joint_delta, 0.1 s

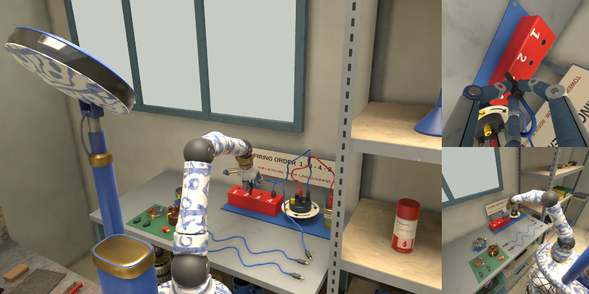R joints -24 25 -19 90 19 37 -5, 652 117 158, 47 13 -87, 88 -1 47, 14, tips 0 -15 145, 14 5 145, -15 5 145. Torso joints 479. Base. Camera -582 -553 879, 78 52 -36, 53 -84 -5

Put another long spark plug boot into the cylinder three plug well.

R511544498446468492463486t500510496i487495494m514496494 B500500500
